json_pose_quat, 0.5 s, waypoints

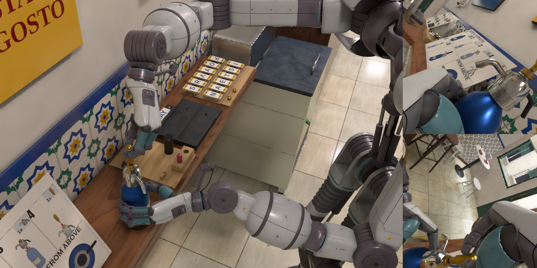R 733 77 305, 46 9 -89, -23 97 -2, 9, tips 21 41 153, 33 70 154, 9 73 154. L 743 77 110, 75 -63 -20, -64 -77 -1, 69, tips 22 -12 153, 29 -101 154, 6 -102 154. Base. Camera 700 829 1021, -14 -73 -67, -99 16 3
{"right": {"position": [0.733, 0.077, 0.305], "rotation": [0.239, -0.113, 0.964, 0.019], "gripper": 0.009, "thumb": [0.021, 0.041, 0.153], "index": [0.033, 0.070, 0.154], "middle": [0.009, 0.073, 0.154]}, "left": {"position": [0.743, 0.077, 0.110], "rotation": [0.211, 0.727, -0.267, 0.596], "gripper": 0.069, "thumb": [0.022, -0.012, 0.153], "index": [0.029, -0.101, 0.154], "middle": [0.006, -0.102, 0.154]}, "base": [0.000, 0.000, 0.000]}

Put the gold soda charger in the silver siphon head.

{"right": {"position": [0.734, 0.076, 0.294], "rotation": [0.247, -0.111, 0.962, 0.027], "gripper": 0.000, "thumb": [0.019, 0.046, 0.152], "index": [0.033, 0.068, 0.154], "middle": [0.008, 0.069, 0.153]}, "left": {"rotation": [0.212, 0.727, -0.267, 0.596], "gripper": 0.054, "thumb": [0.023, -0.038, 0.151], "index": [0.030, -0.085, 0.152], "middle": [0.006, -0.093, 0.152]}}
